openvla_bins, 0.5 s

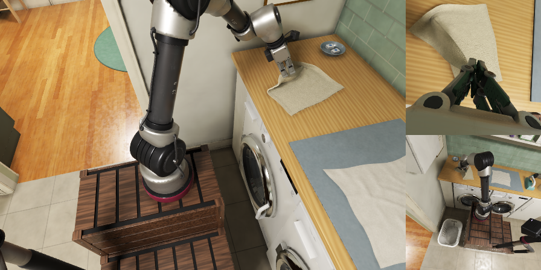R 335 -255 955, 52 49 70, 7 79 -61, 3. Camera 1639, -6 -61 -79

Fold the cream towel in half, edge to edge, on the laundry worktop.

138 185 147 129 142 149 0
